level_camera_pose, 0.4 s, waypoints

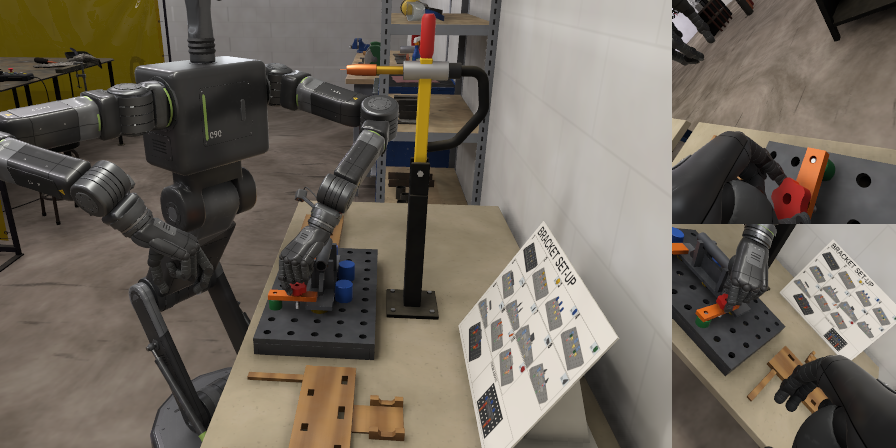R -279 499 904, 0 100 0, 99 0 16, 42, tips 15 18 124, 24 75 125, 6 75 125, -10 40 66, -22 39 59. L -84 613 1107, 0 100 0, 73 0 68, 18, tips 21 -25 124, 15 -70 126, 6 -45 63, -10 -43 56, -22 -41 51. Base. Camera 670, 0 39 92, 100 0 0
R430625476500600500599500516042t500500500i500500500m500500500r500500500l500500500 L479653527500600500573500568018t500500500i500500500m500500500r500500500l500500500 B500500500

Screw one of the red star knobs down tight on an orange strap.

L479653527500600500579500562003t490476492i504527491l501501501
